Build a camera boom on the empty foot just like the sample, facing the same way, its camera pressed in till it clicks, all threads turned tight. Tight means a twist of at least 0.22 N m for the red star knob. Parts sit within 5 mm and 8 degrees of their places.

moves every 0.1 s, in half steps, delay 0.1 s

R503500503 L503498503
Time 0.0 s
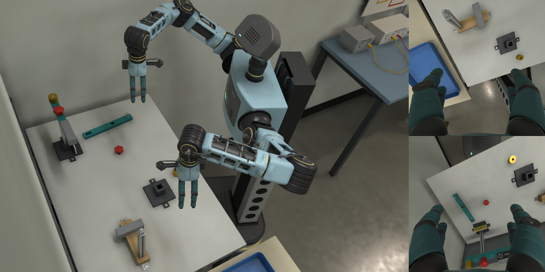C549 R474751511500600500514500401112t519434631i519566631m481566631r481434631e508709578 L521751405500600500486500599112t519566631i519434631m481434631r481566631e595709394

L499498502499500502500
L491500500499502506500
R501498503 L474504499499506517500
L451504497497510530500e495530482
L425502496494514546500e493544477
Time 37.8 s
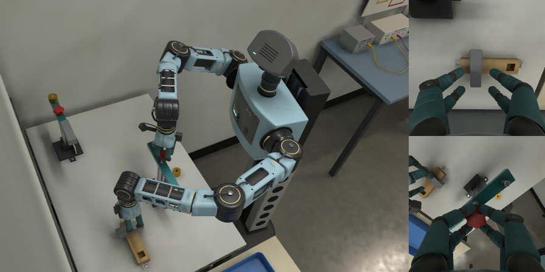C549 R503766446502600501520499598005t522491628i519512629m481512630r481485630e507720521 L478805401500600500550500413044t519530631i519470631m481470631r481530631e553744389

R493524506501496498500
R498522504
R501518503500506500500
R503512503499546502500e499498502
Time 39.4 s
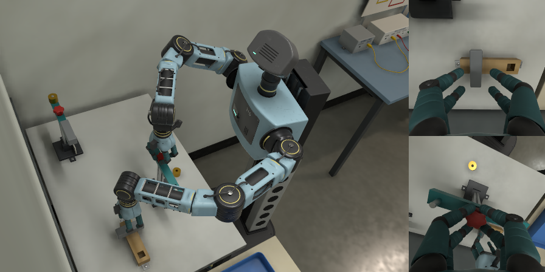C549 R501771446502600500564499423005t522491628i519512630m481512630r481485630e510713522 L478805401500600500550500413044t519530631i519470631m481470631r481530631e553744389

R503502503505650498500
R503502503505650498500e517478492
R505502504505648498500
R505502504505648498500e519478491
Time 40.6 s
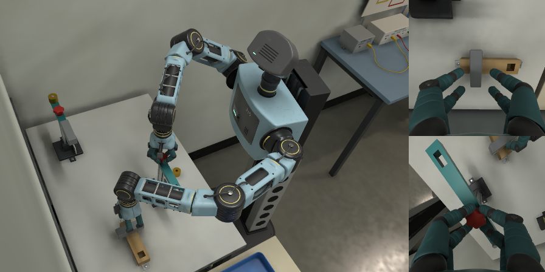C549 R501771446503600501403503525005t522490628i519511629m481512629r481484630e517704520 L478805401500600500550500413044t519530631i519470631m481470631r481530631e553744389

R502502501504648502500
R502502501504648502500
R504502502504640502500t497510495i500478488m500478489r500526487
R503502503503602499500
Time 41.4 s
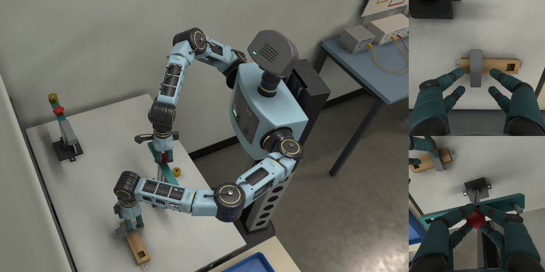C549 R502771446503600501476500597005t522490628i519511629m481512629r481484630e519702519 L478805401500600500550500413044t519530631i519470631m481470631r481530631e553744389

hold
Rt498509496i500480489m500480489r500524488
R501500503500498500500t499498500i500494496m500494496r500510495
R501500503500496500500t497485503i500512501m500511501r500493500
R501498503500494500500t497481503i500518502m500517502r500486501
R503498503498470499500t497480503i500520502m500518502r500485501
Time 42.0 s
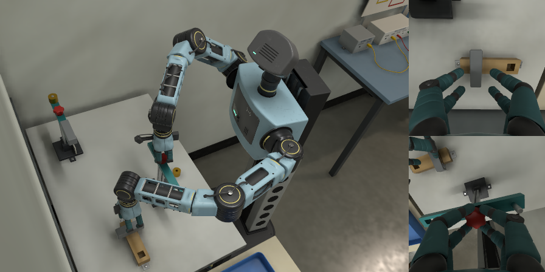C549 R501771446503600501476500597010t521487628i519513629m481515629r481483630e519702519 L478805401500600500550500413044t519530631i519470631m481470631r481530631e553744389

R503498503496424498500t498488501i500512501m500511501
R503498503496384498500t499497500i500504500m500504500r500496500e478524505
R501498503496360498500t500501500r500500499
R501498503495352498500i500499500m500499500r500501500e476528504
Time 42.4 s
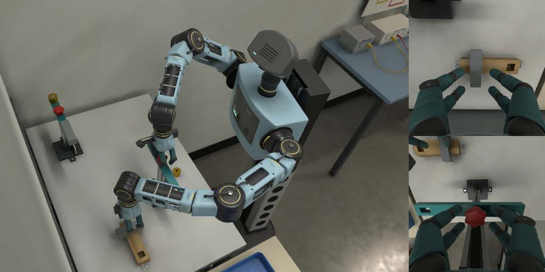C549 R502771446503600501437501577046t518468631i519530631m481530631r481469631e516705520 L478805401500600500550500413044t519530631i519470631m481470631r481530631e553744389

R501498503495350498500
R501500503495348498500t500501500
R501500503494348499500e479530503
R501500503494348499500
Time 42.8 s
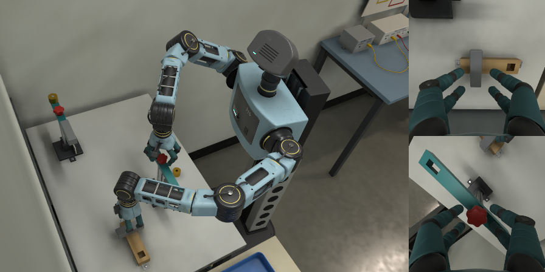C549 R502771446503600501401503514044t518470631i519530631m481530631r481470631e513708521 L478805401500600500550500413044t519530631i519470631m481470631r481530631e553744389

R503500503494348499500
R503498503495348498500e485528500
R501498503496348498500
R501498503496348498500
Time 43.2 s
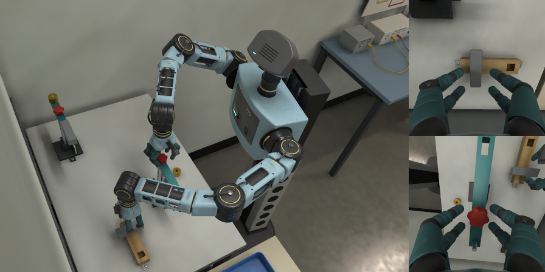C549 R502771446504600500425503433043t518470631i519530631m481529631r481470631e510713522 L478805401500600500550500413044t519530631i519470631m481470631r481530631e554744389

R501500503495348498500e490524498
R501500503495348498500
R501500503494348499500
R503500503496348500500e491524496
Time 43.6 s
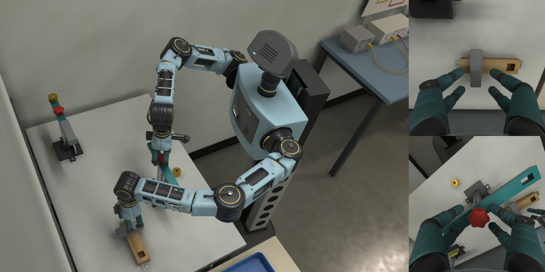C549 R501771446504600501502501400043t518470631i519530631m481529631r481470631e508717522 L478805401500600500550500413044t519530631i519470631m481470631r481530631e554744389

R503500503496348500500
R503500503496346500500e495518498
R502500501495346498500
R502500501495348498500
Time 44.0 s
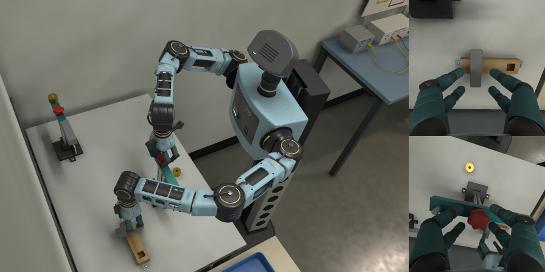C549 R502771446503600501584498446043t518470631i519530631m481529631r481470631e506721522 L478805401500600500550500413044t519530631i519470631m481470631r481530631e554744389

R501498503495348498500e495518496
R503500503496348500500
R503498503496348500500
R503500503496374500500e497512497
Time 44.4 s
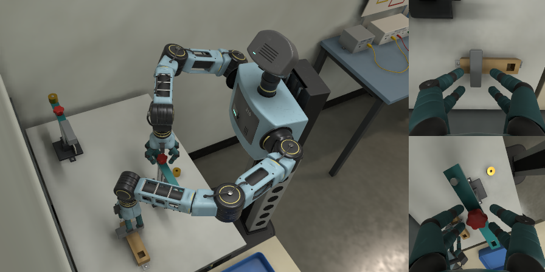C549 R501771446504600501598496519043t518470631i519530631m481529631r481470631e505723521 L478805401500600500550500413044t519530631i519470631m481470631r481530631e554744389

R501498503496420498500
R501500503498462499500
hold
hold
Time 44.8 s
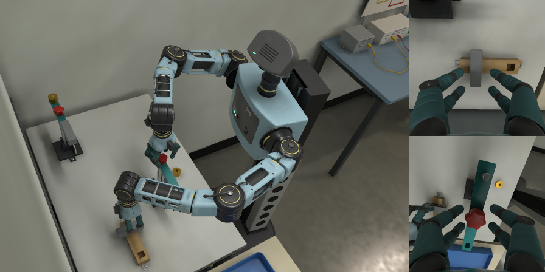C549 R502771446504600501573496569043t518470631i519530631m481529631r481470631e505725521 L478805401500600500550500413044t519530631i519470631m481470631r481530631e554744389

hold
Rt500506500i500494500m500494500r500506500
Rt500512500i500488500m500488500r500512500
Rt500512500i500488500m500488500r500512500
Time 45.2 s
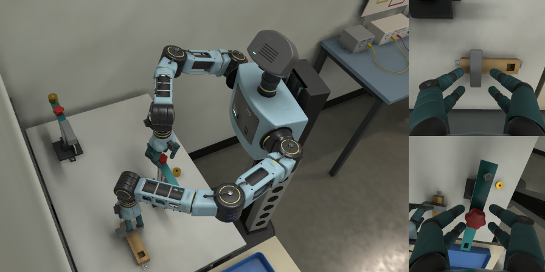C549 R502771446503600501572496569033t518476631i519525631m481525631r481475631e505725521 L478805401500600500550500413044t519530631i519470631m481470631r481530631e553744389

Rt500506500i500494500m500494500r500506500
Rt500509497i500486495m500486495r500515495
Rt500519491i500472485m500471485r500529485
R503498503500508500500t500523488i500467481m500465480r500534480
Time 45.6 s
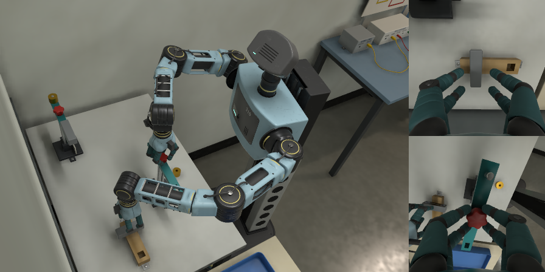C549 R502771446503600502572496569013t519485630i519514629m481516630r481484630e505725521 L478805401500600500550500413044t519530631i519470631m481470631r481530631e553744389

R503498503502548501500i500470483m500467481
R503498503504594502500t500519490m500468481r500531482e503492497
R501500503503630503500i500472483
R501500503505646504500t499520489i500468479m500465477r500535477e505484498
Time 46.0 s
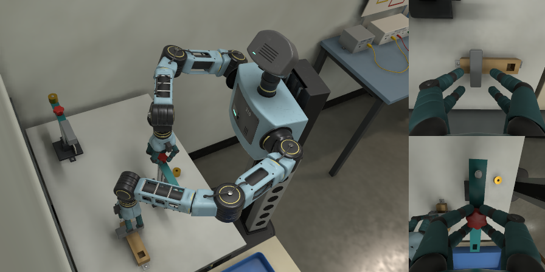C549 R502771446503600501594496534008t520488628i519512629m481515630r481485630e505724521 L478805401500600500550500413044t519530631i519470631m481470631r481530631e554744389

R501500503505652502500t498522487i500465475m500462473r500539473
R500500504506654501500t498525485i500462470m500459468r500542468e508482497
R500500504506654501500
R500500504506654501500m500459469
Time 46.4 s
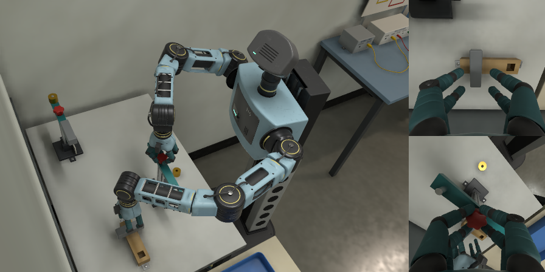C549 R502771446503600501587498451006t520490628i519512629m481514629r481485629e506721522 L478805401500600500550500413044t519530631i519470631m481470631r481530631e553744389

R502500505506654501500t498523485r500541469e509480495
R503500503506654501500
R505500504506654501500t498523486i500463472m500460471r500541470
R503500503507654499500e513480495
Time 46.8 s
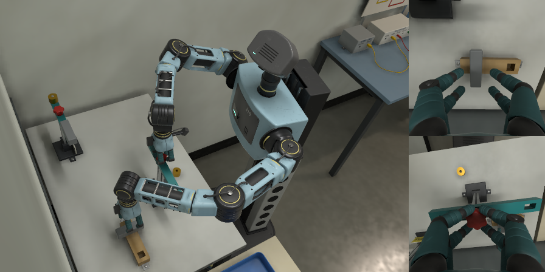C549 R501771446502600501529500404006t520490628i519512629m481514629r481485629e507718522 L478805401500600500550500413044t519530631i519470631m481470631r481530631e553744389

R503500503505654498500
R503500503505654498500
R503500503504654500500e511480494
R505500504504654500500t498522486i500464473m500461472r500540471
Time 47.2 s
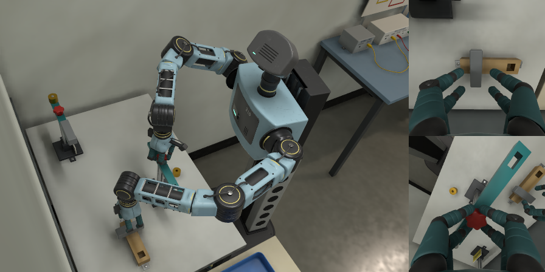C549 R501771446502600502436503423006t520490628i519511629m481514629r481485630e509714521 L478805401500600500550500413044t519530631i519470631m481470631r481530631e553744389

R503500503504654500500e516476494
R503500503503652499500
R504500502503652499500
R503500503504654500500e519478493
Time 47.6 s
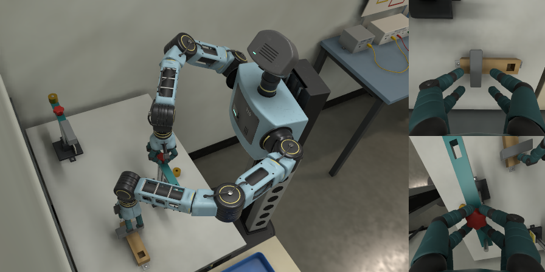C549 R501772446503600502400503499006t520489628i519511628m481514629r481485630e512710521 L478805401500600500550500413044t519530631i519470631m481470631r481530631e553744389

R503500503504654500500
R501500503504654502500e524472491
R502500501504654502500t498523486i500464473m500461471r500541470
R503500503504646502500
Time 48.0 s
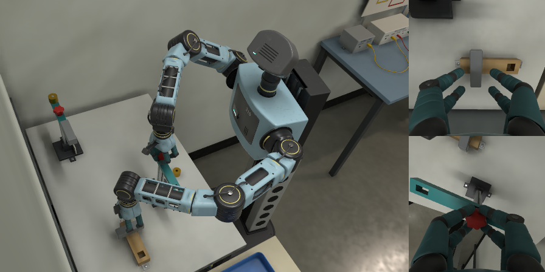C549 R502772446503600501435501576005t520490628i519511628m481514629r481485630e516705520 L478805401500600500550500413044t519530631i519470631m481470631r481530631e553744389

R503498503502606501500i500464472m500460470r500542469e518484490
hold
hold
Rt498521488i500466476m500463474r500539473
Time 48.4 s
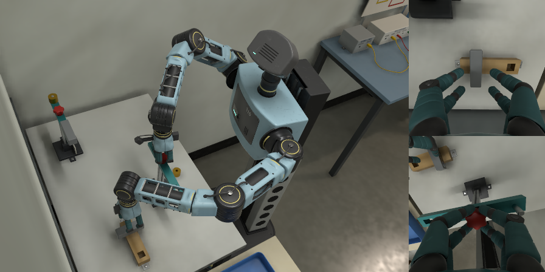C549 R502772446503600501476500597005t520490628i519511628m481514629r481485630e518702519 L478805401500600500550500413044t519530631i519470631m481470631r481530631e553744389

Rt498516492i500472483m500469481r500533480
Rt498514493i500474485m500471483r500531482
Rt499512494i500478487m500474486r500528485
R501498503t499500499i500492496m500489495r500513494
R501496503501496498500t499487503i500511502m500508501r500494500
Rt499482503i500518503m500515502r500487501
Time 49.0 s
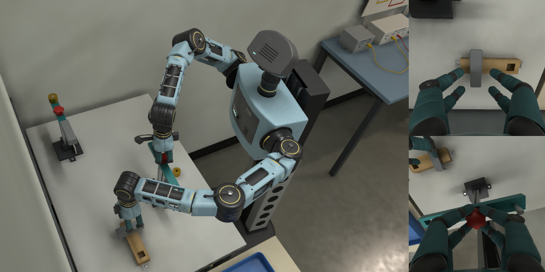C549 R502771446503600501476500597009t520487628i519512628m481515629r481483630e518702519 L478805401500600500550500413044t519530631i519470631m481470631r481530631e553744389

R501496503498470499500t499482503i500520503m500517502r500486501
R503498503496424498500t499489501i500513501m500511501
R503498503495384498500t499497500i500505500m500504500r500496500e478522505
R501498503495360498500t499501500i500501500
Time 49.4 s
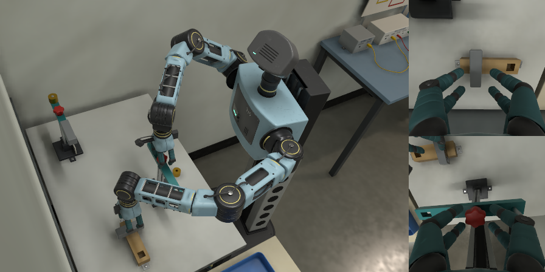C549 R502771446503600501453501588046t519469631i519530631m481530631r481470631e517703519 L478805401500600500550500413044t519530631i519470631m481470631r481530631e553744389

R501498503495352498500t500502500i500499500r500501500
R501500503495348498500e478530505
R501500503494348499500
R501500503494348499500
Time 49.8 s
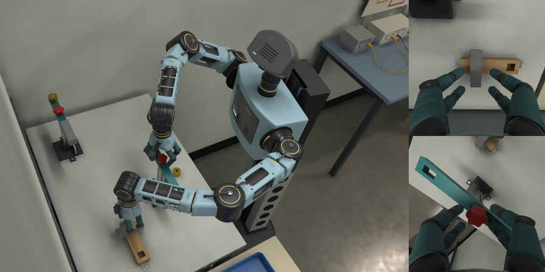C549 R502771446504600501401504514044t519470631i519530631m481530631r481470631e513709521 L478805401500600500550500413044t519530631i519470631m481470631r481530631e553744389

R501500503495348498500e482530501
R501500503495348498500
R501498503495348498500
R503498503495348498500e487526499
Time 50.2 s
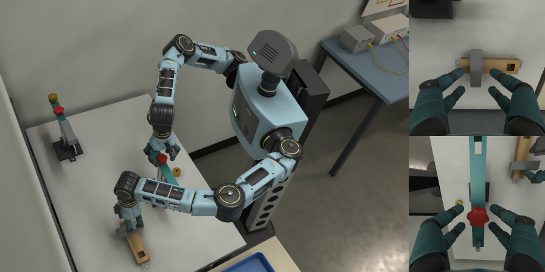C549 R502771446504600501419504442044t519470631i519530631m481530631r481470631e510712521 L478805401500600500550500413044t519530631i519470631m481470631r481530631e553744389

R501500503495348498500
R501500503496348500500e492522498
R501500503494348499500
R503498503495348498500e492522498
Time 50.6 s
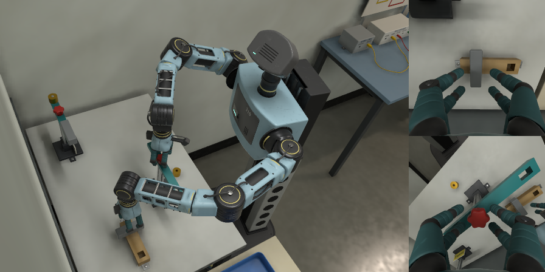C549 R502771446503600501503501400044t519470631i519530631m481530631r481470631e508717522 L478805401500600500550500413044t519530631i519470631m481470631r481530631e554744389

R503498503496348498500
R501500503496348498500e494520495
R501500503496348498500
R501500503495348498500
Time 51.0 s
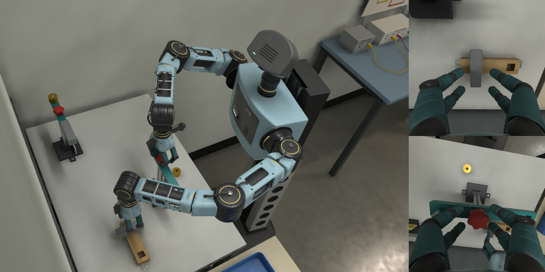C549 R501771446503600502571499429044t519470631i519530631m481530631r481470631e507720521 L478805401500600500550500413044t519530631i519470631m481470631r481530631e554744389

R503500503495348498500e495518498
R503500503495348498500
R503498503494346499500
R503498503494346499500e496516500
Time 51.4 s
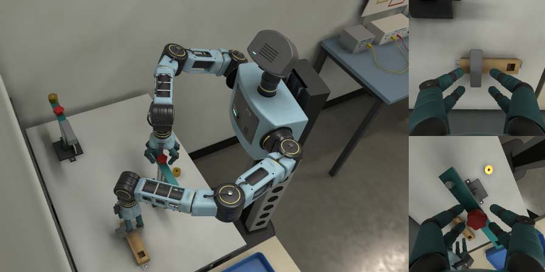C549 R502771446503600502598496519044t519470631i519530631m481530631r481470631e505724521 L478805401500600500550500413044t519530631i519470631m481470631r481530631e553744389

R501500503496374500500
R501498503498420499500
hold
hold
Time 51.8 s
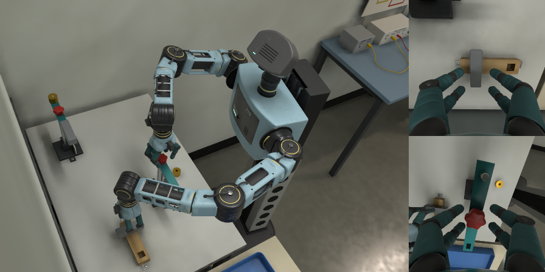C549 R502771446503600502574497567044t519470631i519530631m481530631r481470631e505725521 L478805401500600500550500413044t519530631i519470631m481470631r481530631e554744389

hold
hold
Rt500506500i500494500m500494500r500506500
Rt500512500i500488500m500488500r500512500
Rt500512500i500488500m500488500r500512500
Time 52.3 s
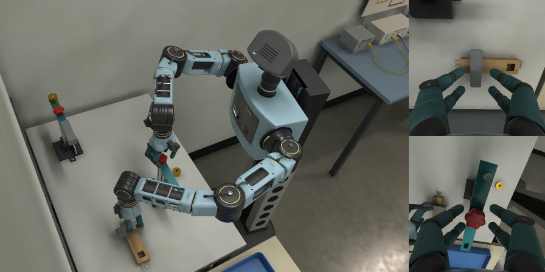C549 R502771446503600502572496569038t519474631i519527631m481527631r481473631e505725521 L478805401500600500550500413044t519530631i519470631m481470631r481530631e554744389

Rt500505500
Rt500509497i500486496m500487496r500514496
Rt500519491i500473486m500472486r500528486
R501500503500508500500t500523488i500468481m500467480r500533480
